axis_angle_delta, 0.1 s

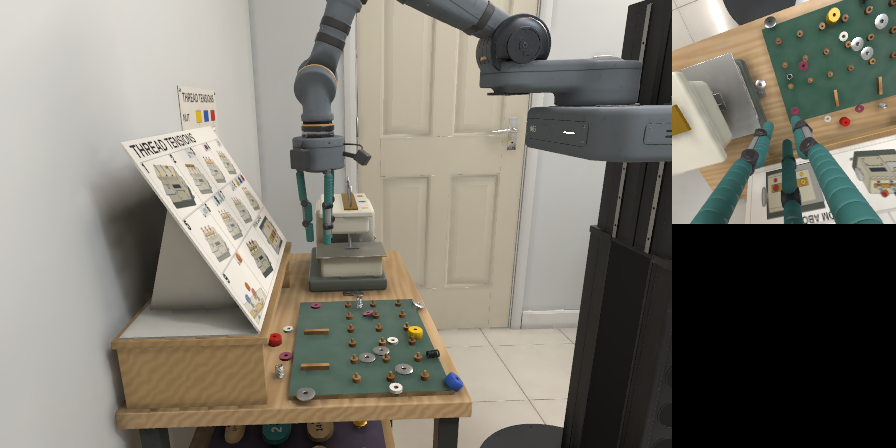R 577 -22 156, -1 0 -100, -44 90 0, 32. Base. Camera 561 832 413, -2 -96 -26, -100 2 -2

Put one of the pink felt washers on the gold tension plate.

position: 1.0 1.5 -4.8; rotation: 0.28 -0.64 -0.71 0.8
